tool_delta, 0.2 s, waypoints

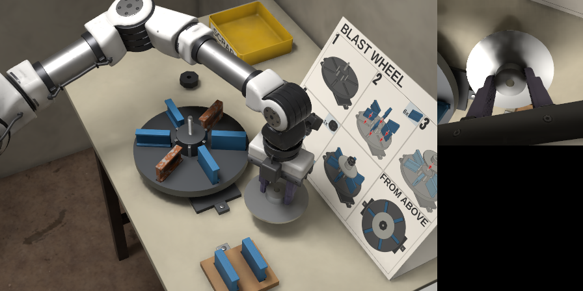R 109 968 779, -1 100 1, 83 1 -55, 42. Base. Camera 1036, 0 73 68, 100 0 0

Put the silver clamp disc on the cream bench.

R499510520500500500487
